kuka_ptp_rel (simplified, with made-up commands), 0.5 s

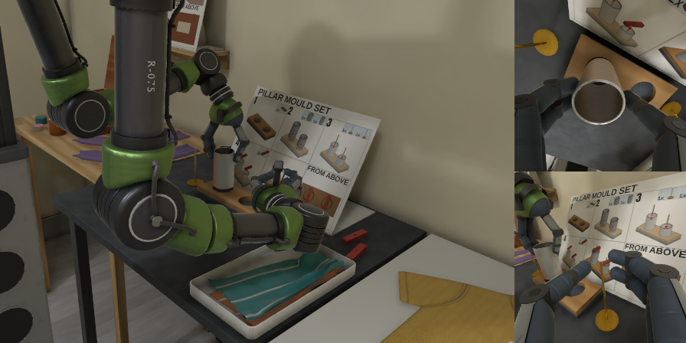R joints 8 -12 86 91 -86 -16, 492 -69 952, 79 61 0, 61 -79 0, 20, tips 0 -19 145, 12 18 147, -12 18 146. L joints 1 8 98 36 -89 116, 538 169 923, 0 1 -100, 38 -92 -1, 48, tips 0 33 145, 12 -32 146, -12 -33 146. Torso joints 714. Base. Camera -279 -756 1394, 66 65 -39, 71 -70 5

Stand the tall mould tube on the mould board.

L: PTP_REL {A1 0.11, A2 -0.29, A3 -1.74, A4 0.06, A5 1.57, A6 -1.29}
L: GRIP(33.3)
